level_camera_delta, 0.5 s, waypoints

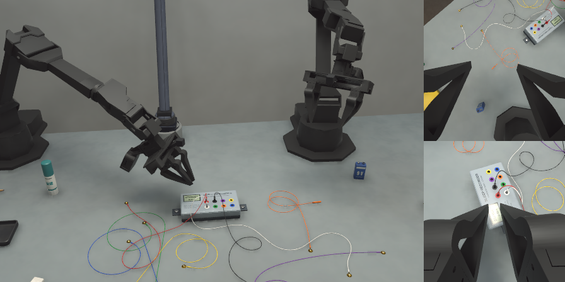R -66 572 823, 60 78 -18, -21 -6 -97, 16. L 252 431 846, -26 88 -41, -79 5 61, 66. Camera 651, -1 49 87, 100 2 0

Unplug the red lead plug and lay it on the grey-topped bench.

R536535484507507496500 L500500500
